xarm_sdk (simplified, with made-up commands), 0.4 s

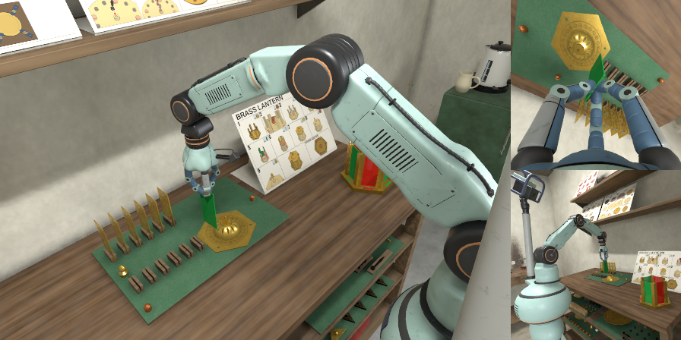R 603 126 1001, 1 0 -100, -8 100 0, 0, tips 0 -8 146, 5 4 146, -6 4 145. Base. Camera -53 526 1587, 61 -55 -57, -69 -72 -5
arm.set_servo_cartesian([603.3, 126.3, 1001.2, -179.9, 0.4, -175.2])
arm.set_gripper_position(0)
arm.move_thumb(0.0, -8.5, 145.8)
arm.move_index(4.7, 4.3, 145.7)
arm.move_middle(-6.2, 4.4, 144.9)
base.move(0.0, 0.0, 0.0)

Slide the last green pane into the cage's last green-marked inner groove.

arm.set_servo_cartesian([576.4, 42.4, 1041.2, -179.4, -0.2, -169.1])
arm.set_gripper_position(102)
arm.move_thumb(0.0, 12.0, 133.2)
arm.move_index(-15.3, -13.7, 126.7)
arm.move_middle(13.8, -10.4, 127.9)
base.move(-0.3, 0.2, 0.0)
